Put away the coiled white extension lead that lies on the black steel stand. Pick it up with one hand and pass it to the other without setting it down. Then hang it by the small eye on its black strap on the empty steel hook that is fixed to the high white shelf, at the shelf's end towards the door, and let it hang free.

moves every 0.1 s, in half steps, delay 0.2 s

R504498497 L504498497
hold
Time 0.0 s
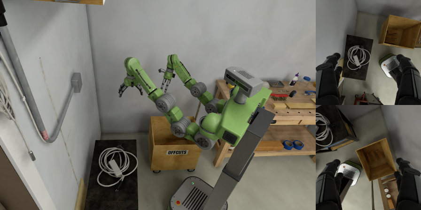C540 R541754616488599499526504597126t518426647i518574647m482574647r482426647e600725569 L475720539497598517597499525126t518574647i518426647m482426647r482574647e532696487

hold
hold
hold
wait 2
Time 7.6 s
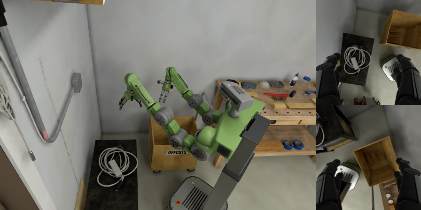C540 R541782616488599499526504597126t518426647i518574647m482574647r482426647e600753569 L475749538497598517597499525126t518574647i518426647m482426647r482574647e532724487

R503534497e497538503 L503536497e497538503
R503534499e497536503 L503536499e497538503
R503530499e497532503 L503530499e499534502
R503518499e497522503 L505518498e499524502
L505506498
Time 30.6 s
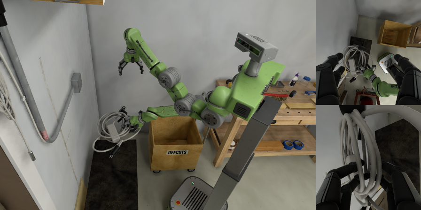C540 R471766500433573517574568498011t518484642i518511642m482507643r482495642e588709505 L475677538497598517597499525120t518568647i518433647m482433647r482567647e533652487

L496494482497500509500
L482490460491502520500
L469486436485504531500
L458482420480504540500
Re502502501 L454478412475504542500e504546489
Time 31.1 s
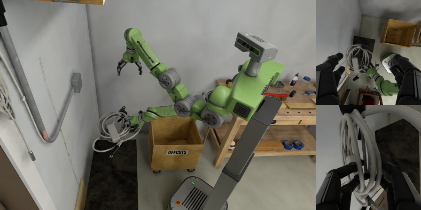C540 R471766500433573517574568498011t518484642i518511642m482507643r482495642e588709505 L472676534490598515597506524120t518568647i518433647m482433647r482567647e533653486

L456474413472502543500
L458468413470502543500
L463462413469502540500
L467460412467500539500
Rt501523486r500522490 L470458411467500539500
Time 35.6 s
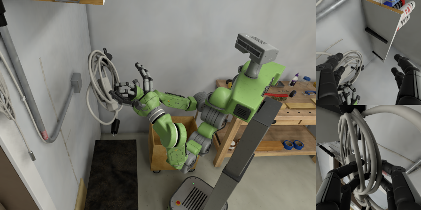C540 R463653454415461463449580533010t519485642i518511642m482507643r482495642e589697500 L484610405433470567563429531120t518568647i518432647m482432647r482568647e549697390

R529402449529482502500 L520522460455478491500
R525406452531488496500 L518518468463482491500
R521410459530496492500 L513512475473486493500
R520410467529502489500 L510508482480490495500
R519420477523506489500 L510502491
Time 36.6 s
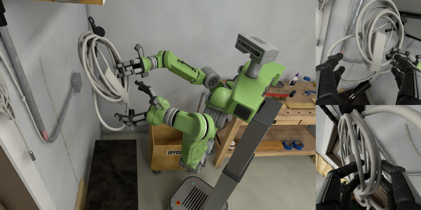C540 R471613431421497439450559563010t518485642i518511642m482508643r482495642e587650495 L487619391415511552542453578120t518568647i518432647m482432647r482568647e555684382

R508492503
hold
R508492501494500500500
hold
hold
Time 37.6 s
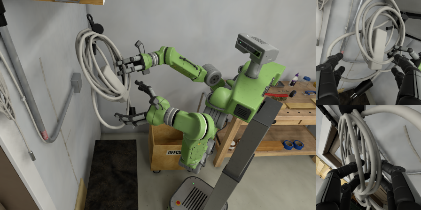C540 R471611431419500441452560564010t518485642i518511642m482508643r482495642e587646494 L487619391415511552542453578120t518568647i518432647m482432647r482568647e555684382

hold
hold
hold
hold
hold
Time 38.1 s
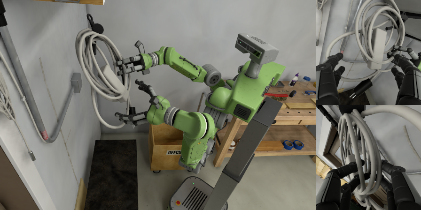C540 R471611431419500441452560564010t518485642i518511642m482508643r482495642e587647494 L488619392416511552542453578120t518568647i518432647m482432647r482568647e555684382

hold
hold
hold
hold
hold
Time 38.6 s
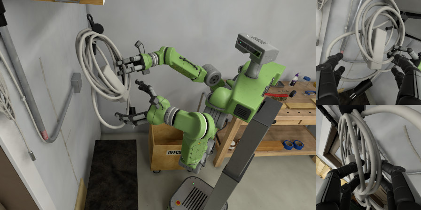C540 R471611431419500441452560564010t518485642i518511642m482508643r482495642e587647494 L488619392416511552542453578120t518568647i518432647m482432647r482568647e555684382

hold
hold
hold
hold
hold
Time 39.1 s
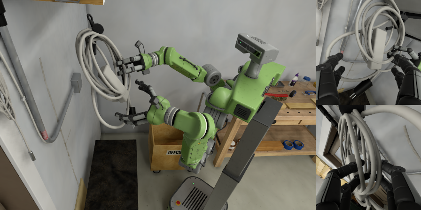C540 R471611431419500441452560564010t518485642i518511642m482508643r482495642e587647494 L488619392416511552542453578120t518568647i518432647m482432647r482568647e555684382

hold
hold
hold
hold
hold
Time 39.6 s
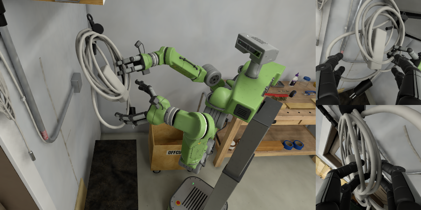C540 R471611431419500441452560564010t518485642i518511642m482508643r482495642e587647494 L488619392416511552542453578120t518568647i518432647m482432647r482568647e555684382

hold
hold
hold
hold
hold
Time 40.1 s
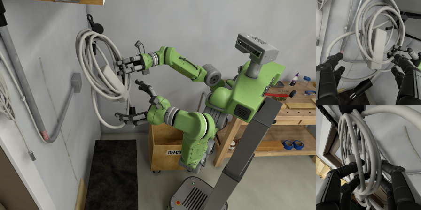C540 R471611431419500441452560564010t518485642i518511642m482508643r482495642e587647494 L488619392416511552542453578120t518568647i518432647m482432647r482568647e555684382

hold
hold
hold
hold
hold
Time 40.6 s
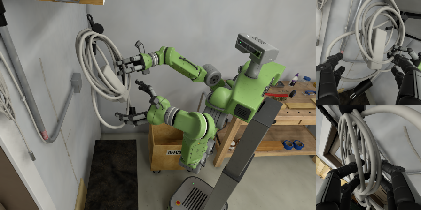C540 R471611431419500441452560564010t518485642i518511642m482508643r482495642e587647494 L488619392416511552542453578120t518568647i518432647m482432647r482568647e555684382

hold
hold
hold
hold
hold
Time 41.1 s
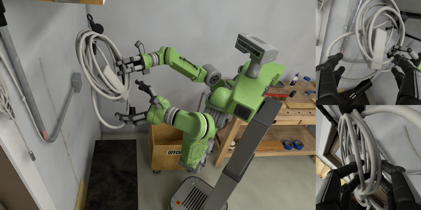C540 R471611431419500441452560564010t518485642i518511642m482508643r482495642e587647494 L488619392416511552542453578120t518568647i518432647m482432647r482568647e555684382

hold
hold
hold
hold
hold
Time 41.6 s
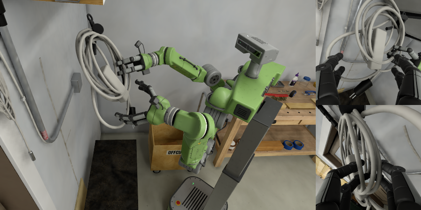C540 R471611431419500441452560564010t518485642i518511642m482508643r482495642e587647494 L488619392416511552542453578120t518568647i518432647m482432647r482568647e555684382

hold
hold
hold
hold
hold
hold
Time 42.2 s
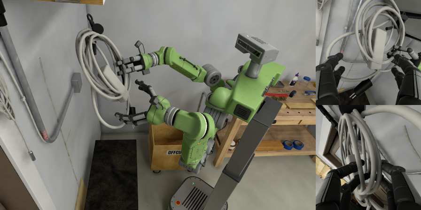C540 R471611431419500441452560564010t518485642i518511642m482508643r482495642e587647494 L488619392416511552542453578120t518568647i518432647m482432647r482568647e555684382

hold
hold
hold
hold
L495498507499502502500
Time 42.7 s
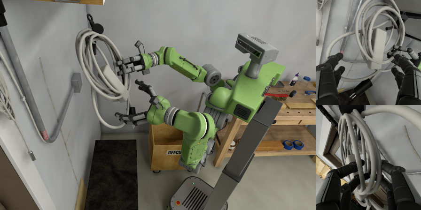C540 R471611431419500441452560564010t518485642i518511642m482508643r482495642e587647494 L488619392416511552542453578120t518568647i518432647m482432647r482568647e555684382

L480500514498502506500
L464502524497500508500
L454506528497500508500
L453504532
L460502530
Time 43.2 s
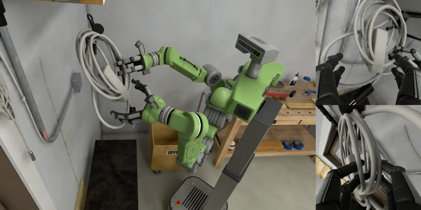C540 R471611431419500441452560564010t518485642i518511642m482508643r482495642e587647494 L482620394416509553544455578120t518568647i518432647m482432647r482568647e552685384

L470500526
R511492500 L478500520
L485498514
L487498512
L490500509t500498500
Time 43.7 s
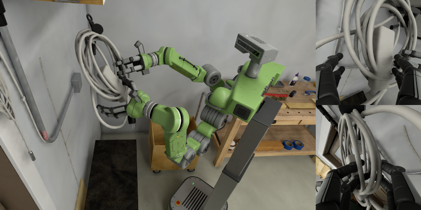C540 R471612432419500441453560564010t518485642i518511642m482508643r482495642e587647494 L470621401416508553545456578120t518568647i518432647m482432647r482569646e544687390

L495500509
L501498504t500496501
Lt500496501
Lt500497501i500502500m500502500r500497500
Lt500498501i500505500m500505500r500495500
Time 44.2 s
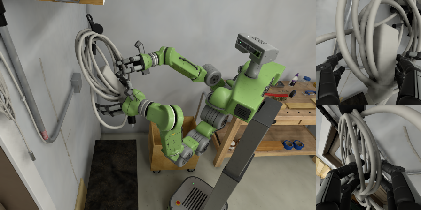C540 R471611431419500441453560565010t518484642i518511642m482508643r482495642e587646494 L467621404416508553545456578122t518570646i518432647m482432647r482568647e542687392

R512492502494498500500 Lr500499500
Rt500524486i500472484m500464475 Li500504500m500504500r500501500
Li500504500m500504500
Li500504500m500504500
Li500504500m500504500
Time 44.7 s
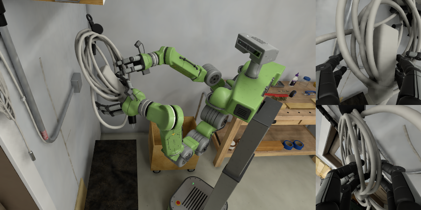C540 R471611431419500441453561564010t518485642i518511642m482508643r482495642e587646494 L467621404416508553545456578117t518571646i518438647m482438647r482567646e542687392

Li500504500m500504500
Li500504500m500504500
Li500504500m500504500
Li500505500m500505500
Li500505500m500505500
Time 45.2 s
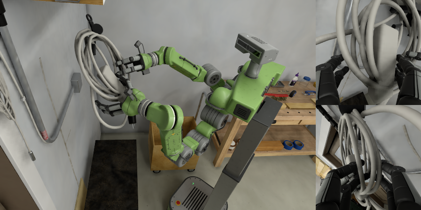C540 R471611431419500441453561564010t518485642i518511642m482508643r482495642e587646494 L467621404416508553545456578111t518571646i518444647m482444647r482568646e542687392

Li500505500m500505500
Li500505500m500505500
Li500505500m500505500
Li500505500m500505500
Li500505500m500505500
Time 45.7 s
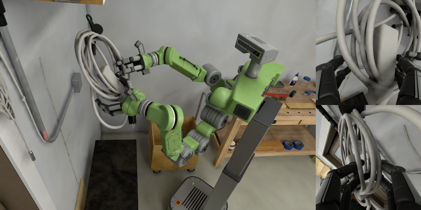C540 R471611431419500441453561564010t518485642i518511642m482508643r482495642e587646494 L467621404416508553545456578104t518571646i518451647m482451647r482568646e542687392

Li500505500m500505500
Li500505500m500505500
Li500505500m500505500
Li500505500m500505500
Li500505500m500505500
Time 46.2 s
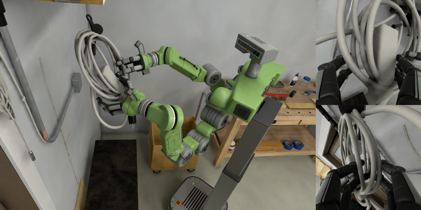C540 R471611431419500441453561564010t518485642i518511642m482508643r482495642e587646494 L467621404416508553545456578098t518571646i518457647m482457647r482568646e542687392

Li500505500m500505500
Li500505500m500505500
Li500505500m500505500
Li500505500m500505500
Li500505500m500505500
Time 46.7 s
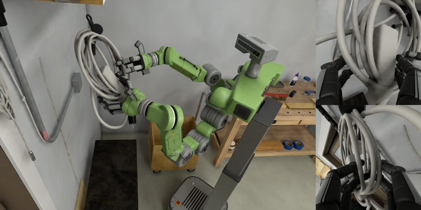C540 R471611431419500441453561564010t518485642i518511642m482508643r482495642e587646494 L467621404416508553545456578091t518571646i518464647m482464647r482568646e542687392

Li500505500m500505500
Li500505500m500505500
Li500505500m500505500
Li500500499m500505500
Li500499500m500505500
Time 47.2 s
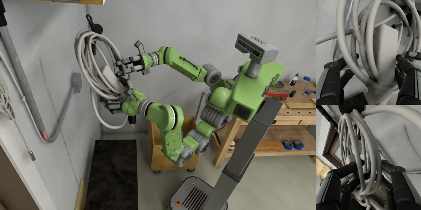C540 R471611431419500441453561564010t518485642i518511642m482508643r482495642e587646494 L467621404416508553545456578086t518572646i518470647m482471647r482568646e542687392

Lm500505500
Lm500505500
Lm500505500
Lm500505500
Lm500505500
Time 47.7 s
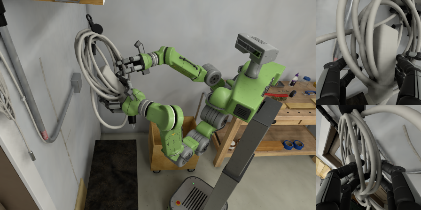C540 R471611431419500441453561564010t518485642i518511642m482508643r482495642e587646494 L467621404416508553545456578087t518572646i518469647m482478647r482568646e542687392

Lm500505500
Lm500505500
Lm500505500
Lm500505500
Lm500505500
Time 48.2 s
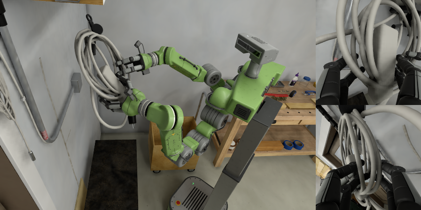C540 R471611431419500441453561564010t518485642i518511642m482508643r482495642e587646494 L467621404416508553545456578087t518572646i518469647m482485647r482568646e542687392

Lt500494502i500501500m500501500r500498501
Rt500524485m500463474 Lt500472502i500519495m500517492r500478504
Lt500458500i500536486m500532480r500456502
L504498499t500449497i500546476m500542469r500443496
Lm500539472r500450496
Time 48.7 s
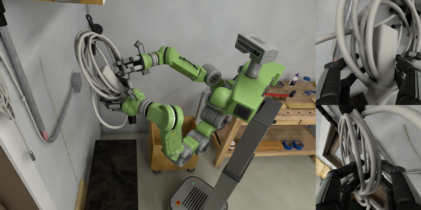C540 R471612431419500441453561564010t518485642i518511642m482508643r482495642e587646494 L467621404416508554545456578081t518568646i518471646m482489646r482563648e542687392

Li500540480m500536477r500456497
R513490507497502503500 Li500538482m500534479r500460498
hold
hold
hold
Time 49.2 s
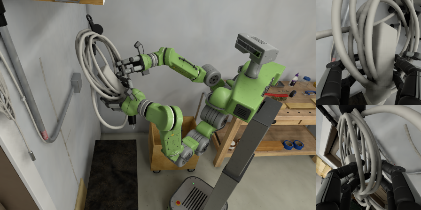C540 R471612431420499440452561563010t518485641i518511642m482508642r482495642e587647494 L467621404417507555547456576071t519565645i518477644m482493642r482553647e541686392

hold
hold
hold
Lm500534480r500461498
hold
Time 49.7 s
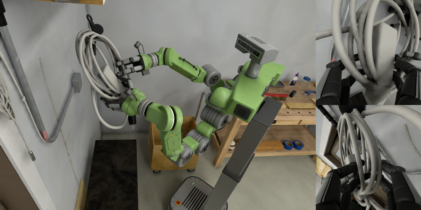C540 R471612431420499440452561563010t518485641i518511642m482508642r482495642e587647494 L467621404417507556547456576071t519565645i518477644m482493642r482553647e541686392

hold
hold
hold
Lt500455498m500534481
hold
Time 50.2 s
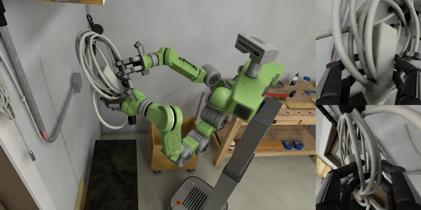C540 R471612431420499440452561563010t518485641i518511642m482508642r482495642e587647494 L467621404417507556547456576071t519564645i518477644m482493643r482553647e541686392

hold
Lm500533482r500462498
Rt500523486i500471483
hold
hold
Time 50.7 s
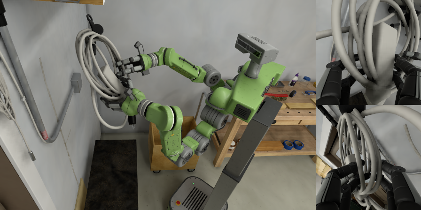C540 R471612431420499440452561563010t518485641i518511642m482508642r482495642e587647494 L467621404417507556547456576071t519564645i518477644m482493643r482553647e541686392

hold
hold
hold
Lt499456498i500538483m500532483
hold
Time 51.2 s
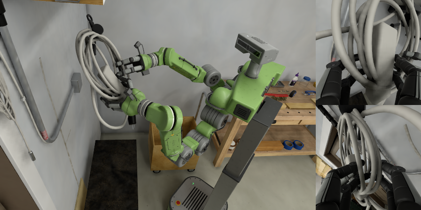C540 R471612431420499440452561563010t518485641i518511642m482508642r482495642e587647494 L467621404417507556547456576071t519564645i518477644m482493643r482553647e541686392

hold
hold
hold
hold
Rt500522487i500472484m500464475
